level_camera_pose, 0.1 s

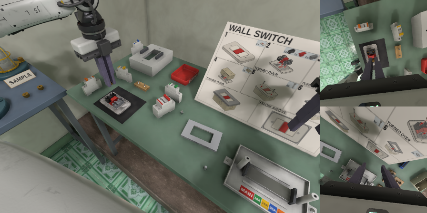R 390 334 227, 0 100 0, 99 0 -17, 58. L -181 347 434, 1 100 0, 67 -1 75, 9. Base. Head 25 48. Camera 456, 0 74 67, 100 0 0
R598583307500600500599500483058 L455587359501600500567499575009 B500500500 E500500

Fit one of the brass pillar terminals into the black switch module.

L448592357500600500564500577000 E499500
